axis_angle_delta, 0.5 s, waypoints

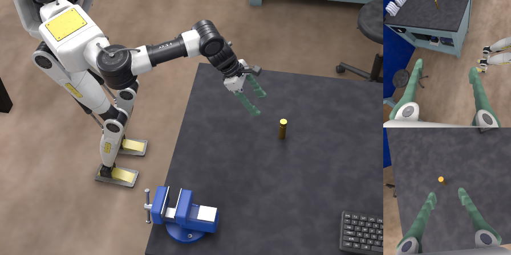R 767 -389 1096, 52 -1 -86, -11 -99 -6, 62. L 327 448 1318, 38 -56 -73, -92 -20 -33, 124. Camera 887 -1603 2518, -17 59 -79, 98 21 -6

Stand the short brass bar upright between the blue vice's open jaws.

right position: 6.3 2.4 -4.4; rotation: -0.59 0.77 0.22 4.7
left position: 0.0 0.1 0.0; rotation: -0.75 -0.66 -0.06 0.1
